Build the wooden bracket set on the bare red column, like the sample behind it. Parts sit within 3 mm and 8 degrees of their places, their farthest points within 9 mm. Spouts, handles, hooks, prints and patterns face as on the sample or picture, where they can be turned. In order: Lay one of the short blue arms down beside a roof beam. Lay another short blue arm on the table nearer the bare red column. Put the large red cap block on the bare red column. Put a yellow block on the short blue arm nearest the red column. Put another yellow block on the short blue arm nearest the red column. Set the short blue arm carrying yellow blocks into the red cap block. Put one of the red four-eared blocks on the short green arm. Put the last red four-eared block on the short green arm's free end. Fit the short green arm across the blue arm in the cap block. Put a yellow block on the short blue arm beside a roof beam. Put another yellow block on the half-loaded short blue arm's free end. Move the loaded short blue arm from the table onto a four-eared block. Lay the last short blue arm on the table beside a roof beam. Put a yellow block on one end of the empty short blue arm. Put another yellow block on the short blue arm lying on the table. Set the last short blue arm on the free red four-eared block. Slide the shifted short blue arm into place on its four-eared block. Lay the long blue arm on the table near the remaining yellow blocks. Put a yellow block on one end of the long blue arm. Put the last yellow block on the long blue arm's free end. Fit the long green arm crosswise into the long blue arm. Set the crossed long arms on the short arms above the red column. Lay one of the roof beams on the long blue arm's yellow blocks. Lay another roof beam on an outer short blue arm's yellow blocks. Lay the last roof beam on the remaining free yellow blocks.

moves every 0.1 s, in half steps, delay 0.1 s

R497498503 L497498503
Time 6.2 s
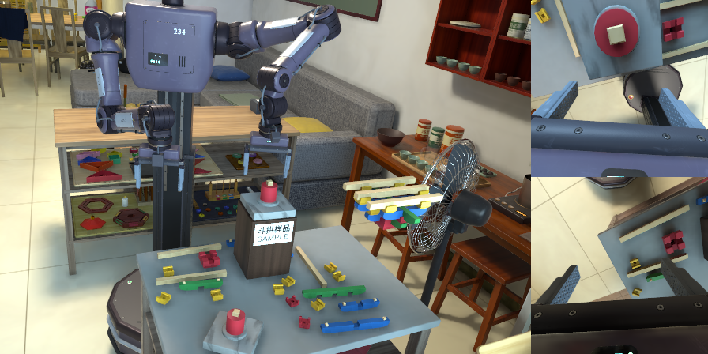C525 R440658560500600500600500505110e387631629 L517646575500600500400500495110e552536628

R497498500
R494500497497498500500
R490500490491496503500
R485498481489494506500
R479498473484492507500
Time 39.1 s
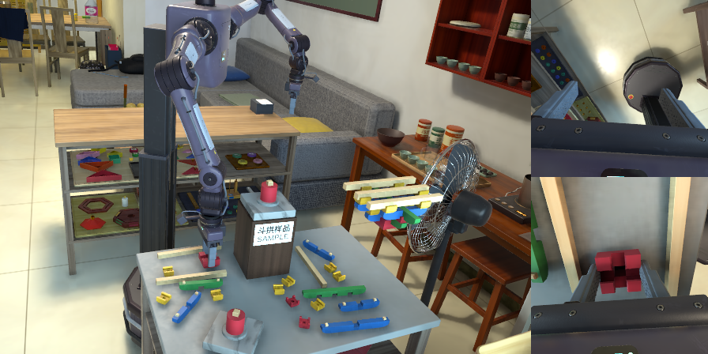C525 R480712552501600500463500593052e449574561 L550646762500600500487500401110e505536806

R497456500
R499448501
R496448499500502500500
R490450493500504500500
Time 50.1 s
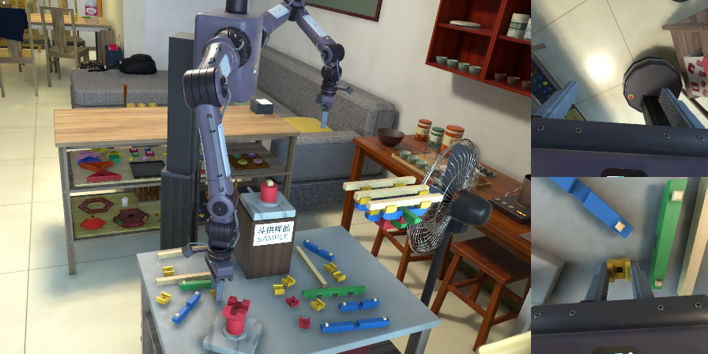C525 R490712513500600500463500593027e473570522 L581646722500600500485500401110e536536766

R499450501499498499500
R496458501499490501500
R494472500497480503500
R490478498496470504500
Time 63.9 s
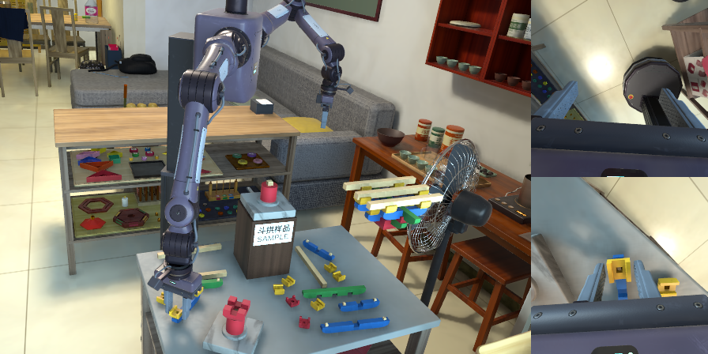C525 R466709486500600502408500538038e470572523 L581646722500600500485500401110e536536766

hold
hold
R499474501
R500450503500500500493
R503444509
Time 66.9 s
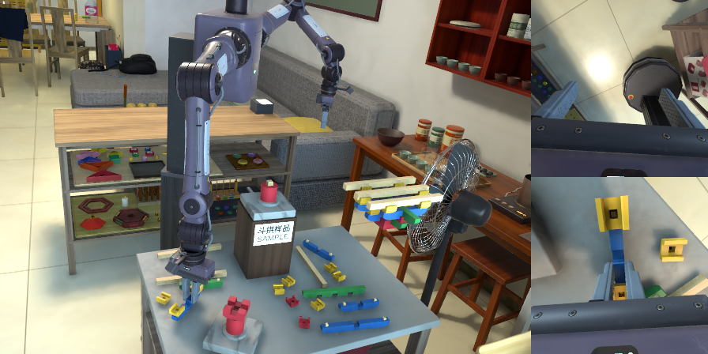C525 R473709502499600500407500538014e469566522 L581646722500600500485500401110e536536766

R499452501500510500500
R500460500500520500500
R501456499500528500500
R503450497500532500500
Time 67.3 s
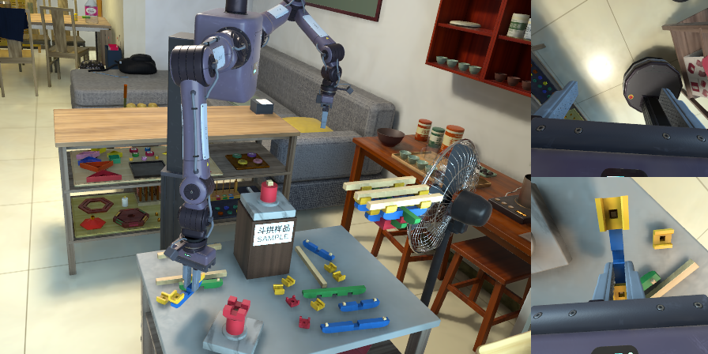C525 R473699502500600500411500545014e465557523 L581646722500600500485500401110e536536766

R509450494500534500500e476464510
R514450492500536500500
R520456486501536499500
R527466479500536500500
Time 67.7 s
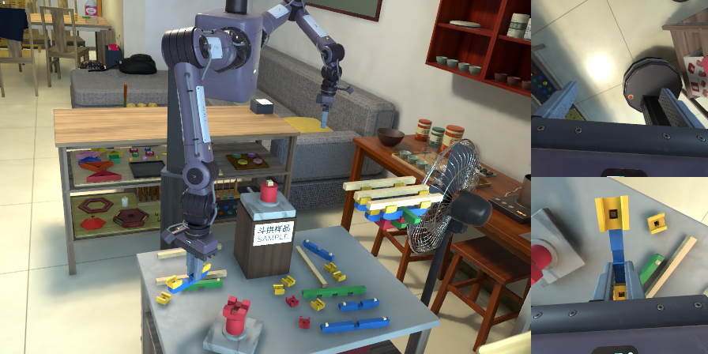C525 R475688500500600500426500567014e460548525 L581646722500600500485500401110e536536766

R534474475500536500500
R537480472500534500500
R537484469499534499500
R539486471500536500500
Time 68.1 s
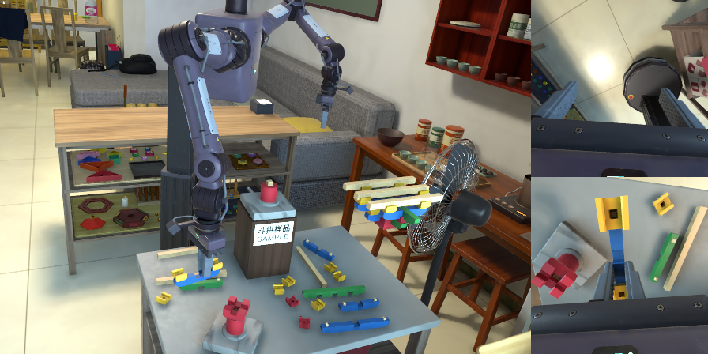C525 R483682495500600500447500585014e459547525 L581646722500600500485500401110e536536766

R539486471500536500500
R539488471500534500500
R539488471499534499500
R539488471499534499500
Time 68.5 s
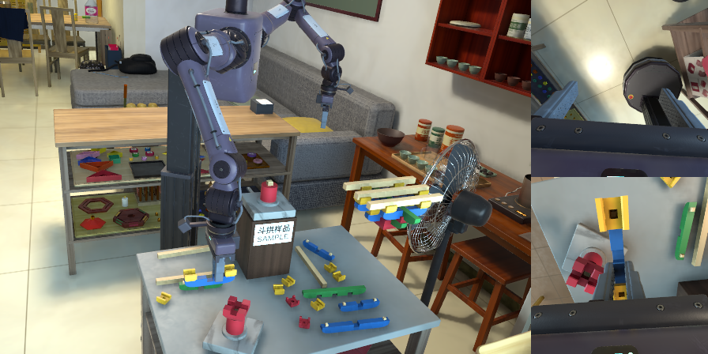C525 R491680488500600501472499596014e461551524 L581646722500600500485500401110e536536766

R539490471500536500500
R540492469500536500500
R540496469499534501500
R537500472499534501500
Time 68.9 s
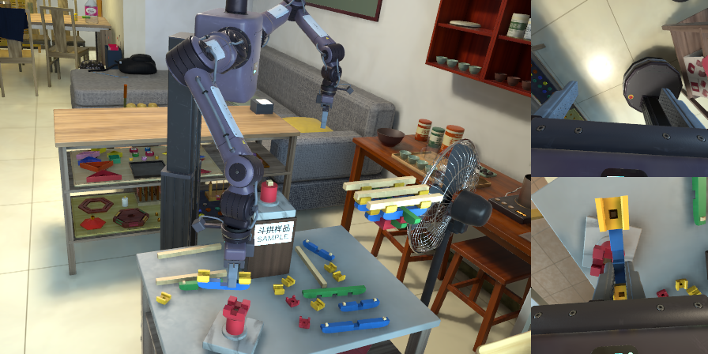C525 R501678480501600500499500600014e465556523 L581646722500600500485500401110e536536766

R530508479500530500500
R520516486499524499500
R511520494499516499500
R503520500500508500500
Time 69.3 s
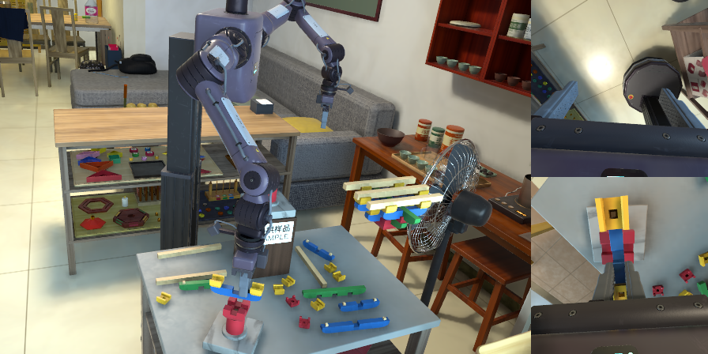C525 R508680475500600500522500597014e471563522 L581646722500600500485500401110e536536766

hold
R497502503
hold
hold
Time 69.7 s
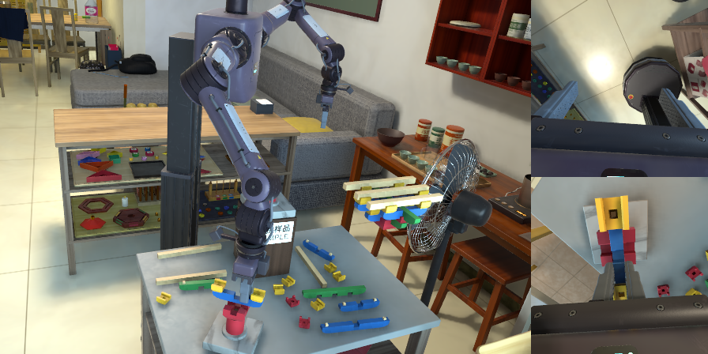C525 R508683475500600500526500597014e473566522 L581646722500600500485500401110e536536766

hold
hold
R499496501
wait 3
R499502501500502500500
R499510501501502501500
R499518501
R499522501
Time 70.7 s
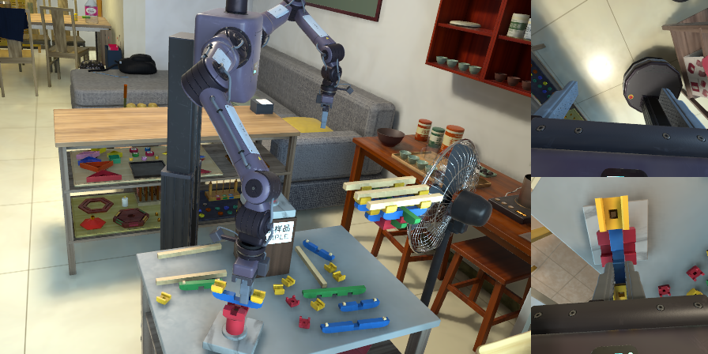C525 R509684474500600501527499596014e474567522 L581646722500600500485500401110e536536766

R499518501
R499508501
R497502503
hold
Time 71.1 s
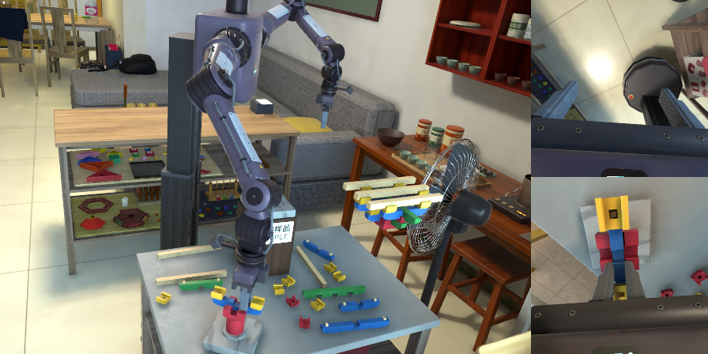C525 R509688474499600501527499596014e476570522 L581646722500600500485500401110e536536766

hold
hold
R499500504500500500511
hold
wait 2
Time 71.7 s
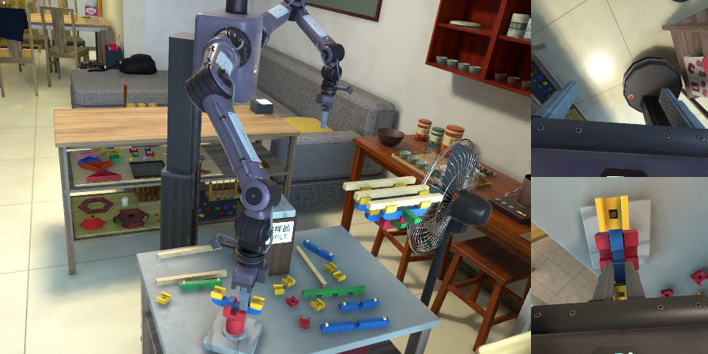C525 R509688474500600501527500596014e476570522 L581646722500600500485500401110e536536766

hold
hold
hold
hold
R499472501
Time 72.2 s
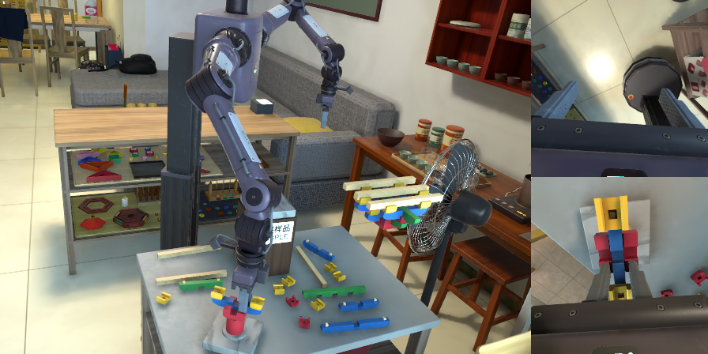C525 R509689474499600501527499596025e476570522 L581646722500600500485500401110e536536766

R501448501500500500520
R511442506500498500500
R530452516500496500500
R558478528500494500500
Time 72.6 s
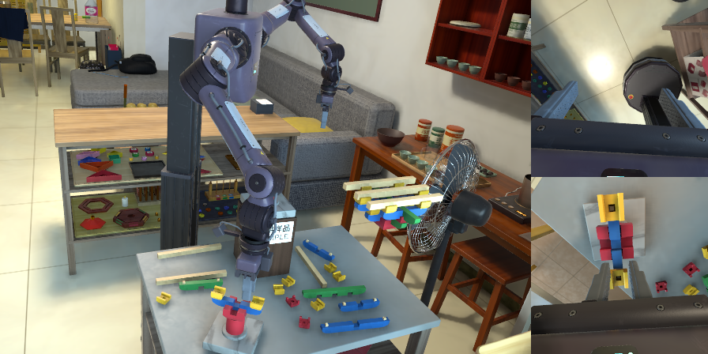C525 R511679475500600501526499597025e473565522 L581646722500600500485500401110e536536766

R580502536499494499500
R590516541500494500500
R589522539500492500500
R589526539499492499500
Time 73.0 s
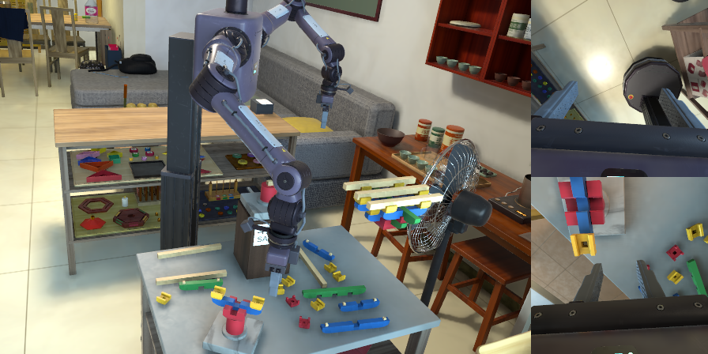C525 R529680483500600501521499598045e478569522 L581646722500600500485500401110e536536766

R584532538499494499500e569540514
R570548532500494500500e579544521
R555564525500492500500
R532572519499494499500
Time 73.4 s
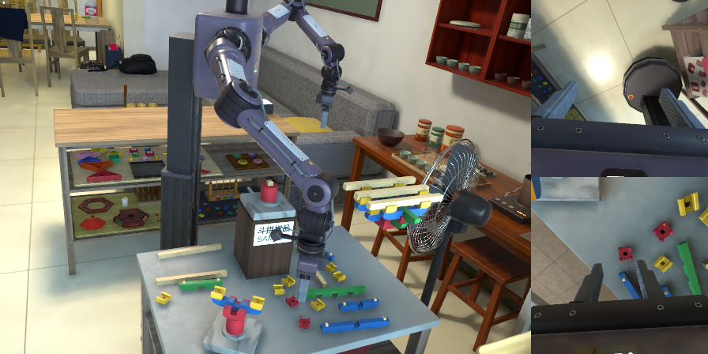C525 R546690490500600501515499599045e493578525 L581646722500600500485500401110e536536766

R511566511499496499500
R501548504
R499532504499498499500
R497516503
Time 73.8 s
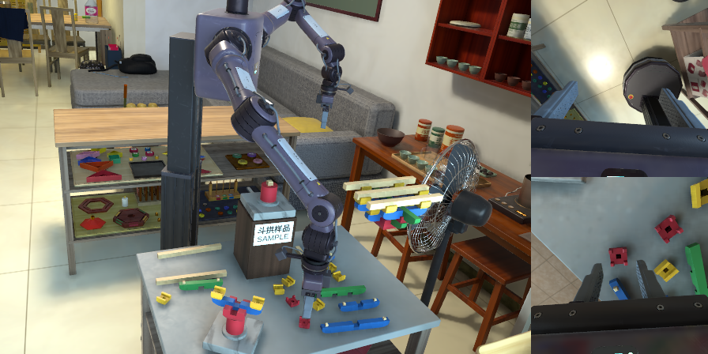C525 R550703492500600500513500599045e503589531 L581646722500600500485500401110e536537767

R497502503
hold
hold
R497516500
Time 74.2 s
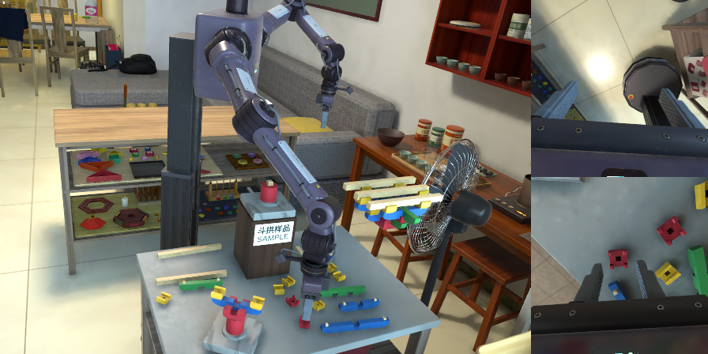C525 R550705492500600500512500599045e504590532 L581646722500600500485500401110e536537767

R496534499501502501500
R497540503
R500532503500500500460e554546561
R500520500497500500460e531532543
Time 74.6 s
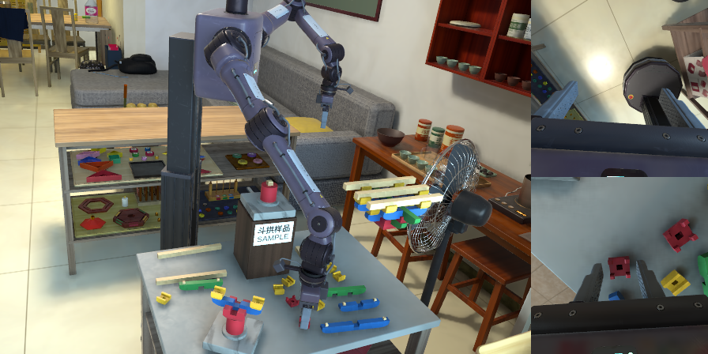C525 R549712492500600501513499599045e512597540 L581646722500600500485500401110e536537766

R500508500497500500460e512518524
R494504503
hold
R497498503500500500465
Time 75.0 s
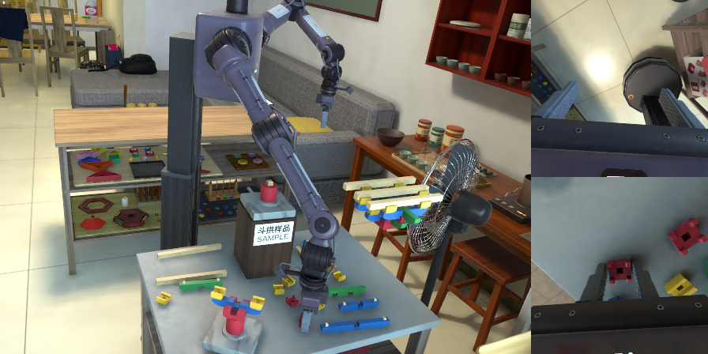C525 R550715491499600500513500599028e516602546 L581646722500600500485500401110e536536767

hold
hold
hold
hold
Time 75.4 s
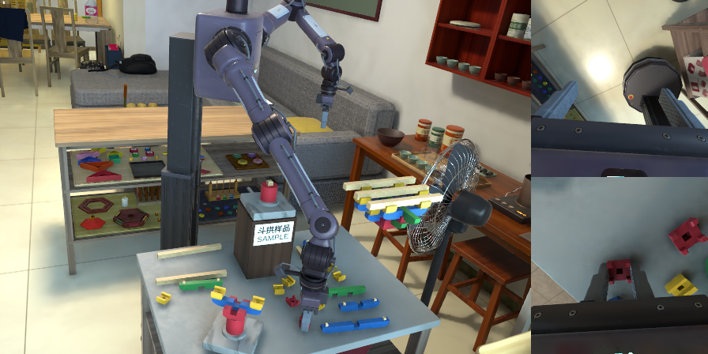C525 R550715491499600500513500599027e516602546 L581646722500600500485500401110e536536766

hold
R494484503
R493474504
R493466507e467470457
R494458506e451468450
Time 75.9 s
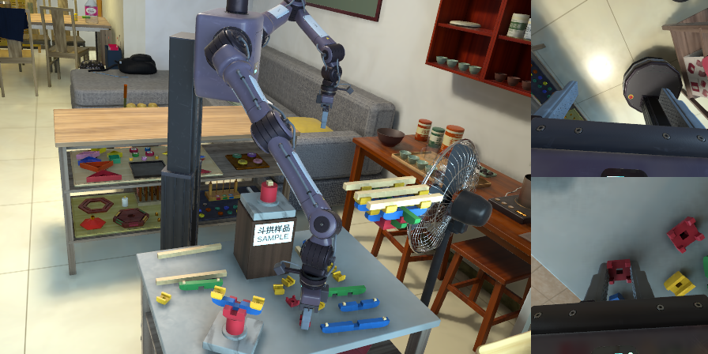C525 R550713491500600500513500599027e515600543 L581646722500600500485500401110e536536766

R497448500e450468454
R493442501501494501500
R483436503499486504500
R467432501497476508500
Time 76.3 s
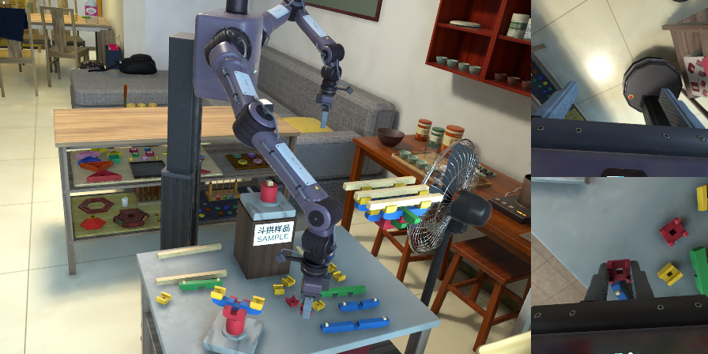C525 R549702491499600500510500599027e503592532 L581646722500600500485500401110e536537767

R449434499498470510500
R436446498500468511500
R428462498498468513500
R424482502498468513500
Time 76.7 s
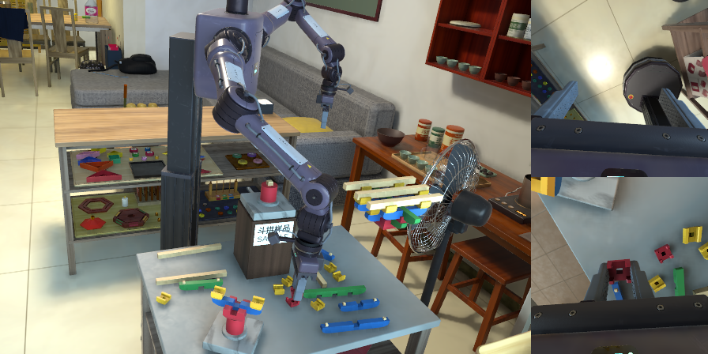C525 R539689490492600497489502599027e490581525 L581646722500600500485500401110e536537767

R418500508501470513500
R412512519501472513500
R411514532501476510500
R415500547501486507500
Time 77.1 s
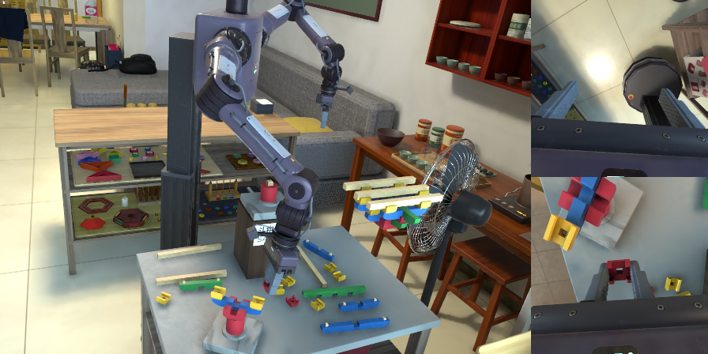C525 R521688491483598494466500594027e480574522 L581646722500600500485500401110e536537766

R422482560500494506500
R430472571500500503500
R440474579500506500500
R445492581500510497500
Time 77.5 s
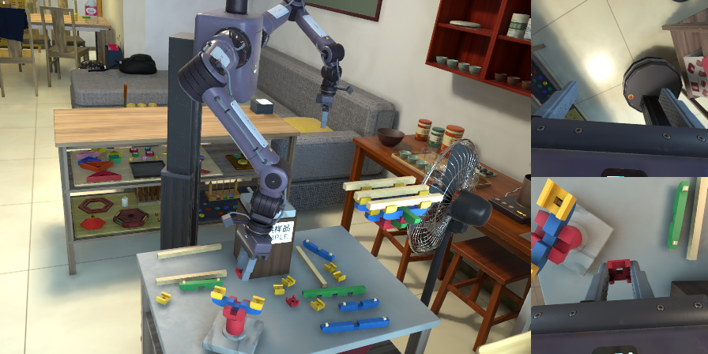C525 R503686504479598492460499592027e470562522 L581646722500600500485500401110e536536766

R450518580503514494500
R457546570501514493500
R467566558501512493500
R480570539501510496500
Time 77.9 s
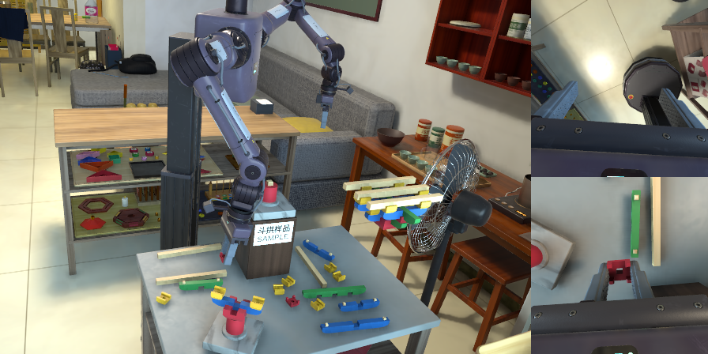C525 R492689521482598494469500595027e467556522 L581646722500600500485500401110e536536766

R490564521500508497500
R496548510
R497530503499502499500
R499512501
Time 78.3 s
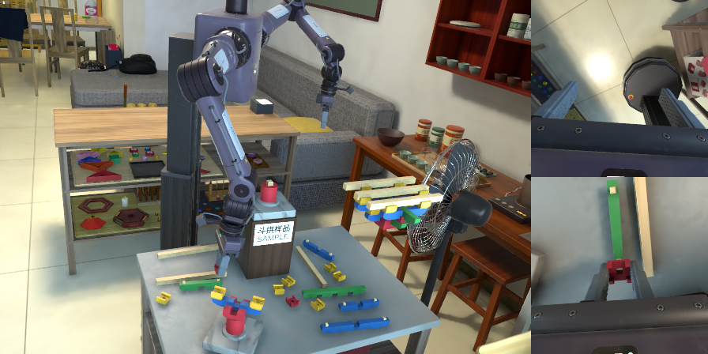C525 R490703526484599496474500597027e470566522 L581646722500600500485500401110e536536766

R497502503
hold
hold
hold
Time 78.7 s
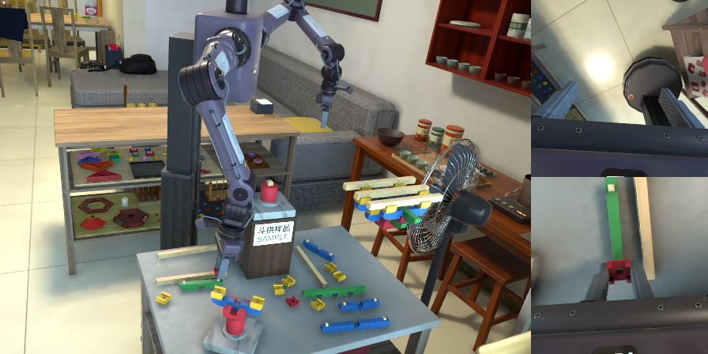C525 R490705526484599496475500597027e471567522 L581646722500600500485500401110e536536766

hold
R500498500
R500500500
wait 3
R497504500
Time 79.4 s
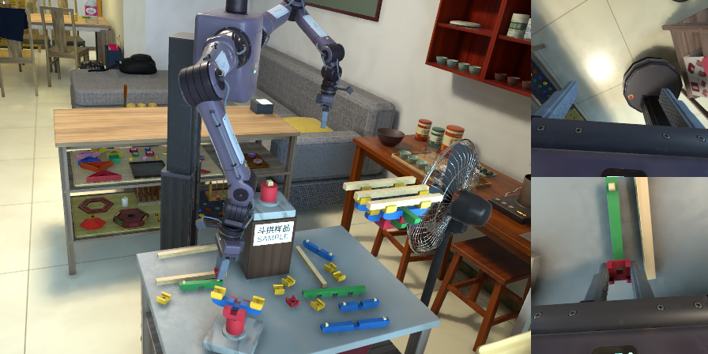C525 R490706526484599496475500597027e471568522 L581646722500600500485500401110e536536766

R496510499501500501500
R497512500
R500512500
R501512501
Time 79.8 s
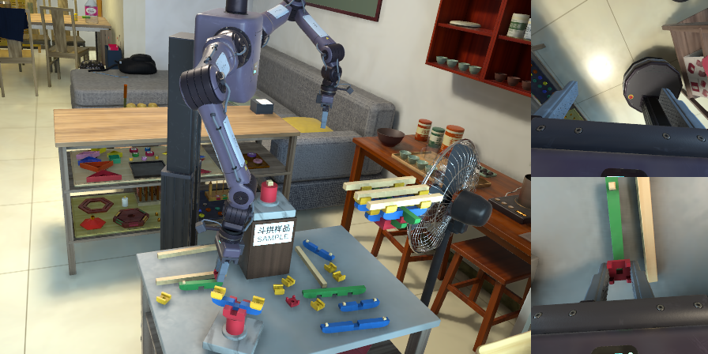C525 R490708526484599496475499597027e472570522 L581646722500600500485500401110e536536766

R503512503
R497516500
R492518500
R492520500
